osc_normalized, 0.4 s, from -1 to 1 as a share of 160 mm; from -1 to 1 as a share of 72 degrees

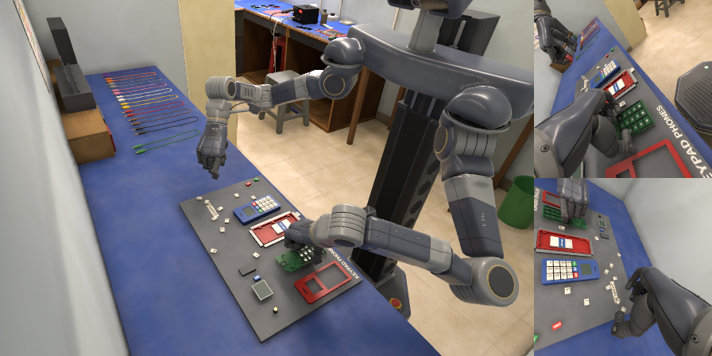R 503 -202 106, 0 0 -100, 64 77 0, 28, tips 16 17 107, 16 77 108, 6 44 74, -10 40 66, -22 39 60. L 418 110 25, 0 0 -100, 0 100 0, 19, tips 17 -23 107, 17 -70 107, 6 -44 74, -10 -41 65, -21 -39 59. Base. Camera 805 496 673, -44 -66 -61, -85 53 4

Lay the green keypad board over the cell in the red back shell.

[0.000, 0.000, 0.000, 0.000, 0.000, 0.000, 0.42, 0.000, 0.000, 0.000, 0.000, 0.000, 0.000, 0.000, 0.000, 0.000, 0.000, 0.000, 0.000, 0.000, 0.000, 0.000, -0.003, 0.001, -0.007, 0.000, 0.000, 0.000, 0.59, 0.000, 0.000, 0.000, 0.000, 0.000, 0.000, 0.000, 0.000, 0.000, 0.000, 0.000, 0.000, 0.000, 0.000, 0.000, 0.000, 0.000, 0.000]
